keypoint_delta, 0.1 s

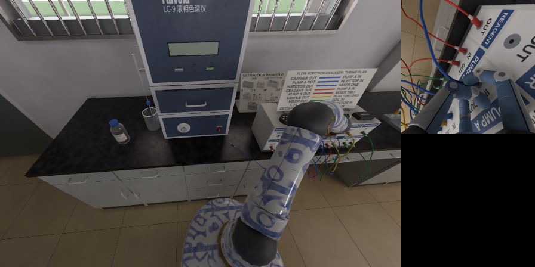R 530 603 518, -2 89 46, -4 -46 88, 15, tips 0 28 101, 8 -4 124, -8 -5 124. Base. Head -5 47. Camera 746, 0 73 68, 100 0 0

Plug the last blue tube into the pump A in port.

R497501509500497504501501496t500500500i484504492m515504492 B500500500
